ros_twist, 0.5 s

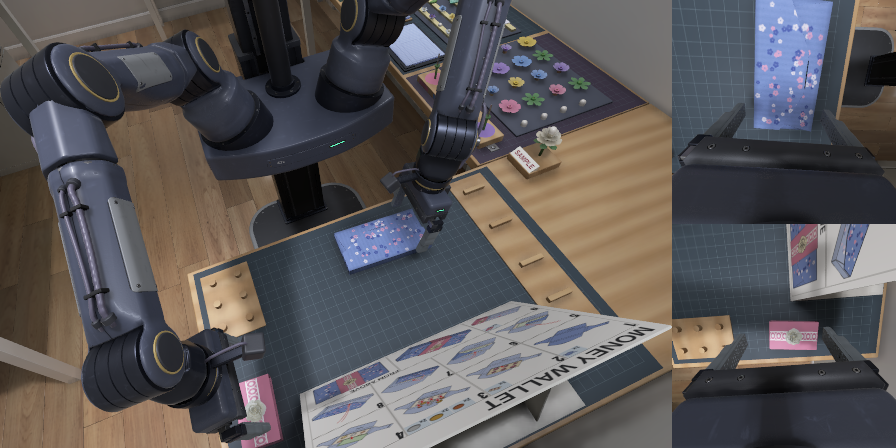R 627 -261 109, -1 26 -97, 100 1 0, 110. L 433 113 46, -1 -20 -98, -100 6 0, 110. Base. Camera 799 -152 694, -54 16 -82, 38 92 -7

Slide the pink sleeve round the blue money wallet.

right_twist: {linear: {x: 0.002, y: -0.003, z: -0.067}, angular: {x: 0.00, y: 0.00, z: 0.00}}
right_gripper: {position: 0.110}
left_twist: {linear: {x: 0.000, y: 0.000, z: 0.000}, angular: {x: 0.00, y: 0.00, z: 0.00}}
left_gripper: {position: 0.110}
cmd_vel: {linear: {x: 0.000, y: 0.000}, angular: {z: 0.000}}
